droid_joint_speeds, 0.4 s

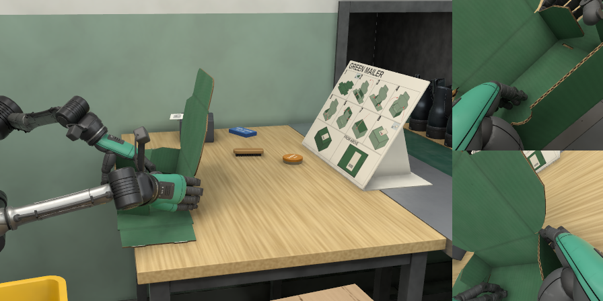R joints 1 18 4 104 77 -55 27, 486 -134 817, 3 96 -26, 97 -10 -23, 96, tips 15 -32 111, 21 125 111, 4 126 112, -13 126 109, -30 122 88. L joints 26 25 -54 117 1 -75 44, 434 0 762, 8 -2 -100, -95 29 -8, 96, tips 16 8 123, 21 -106 124, 4 -107 125, -12 -106 122, -28 -105 102. Torso joints 226. Base. Camera 231 -1189 1211, 34 89 -29, 93 -36 0

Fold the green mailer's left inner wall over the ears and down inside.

[-0.03, 0.00, 0.01, -0.01, 0.09, -0.03, -0.13, 0.00, 0.000, 0.000, 0.000, 0.000, 0.000, 0.000, 0.000, 0.000, 0.000, 0.000, 0.000, 0.000, 0.000, 0.000, 0.000, 0.00, 0.00, 0.00, 0.00, 0.00, 0.00, 0.00, 0.00, 0.000, 0.000, 0.000, 0.000, 0.000, 0.000, 0.000, 0.000, 0.000, 0.000, 0.000, 0.000, 0.000, 0.000, 0.000, 0.000, 0.000, 0.000, 0.000]
